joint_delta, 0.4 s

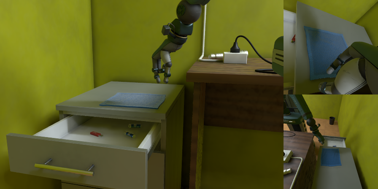R joints -57 41 103 6 8, 360 493 219, -13 -5 -99, 63 76 -13, 12, tips 15 27 124, 15 65 125, 6 43 74. Torso joints 476. Camera -507 321 361, 94 26 -22, 27 -96 0

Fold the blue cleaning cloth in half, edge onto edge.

R497538481454489501t501500500i500501500m500500500
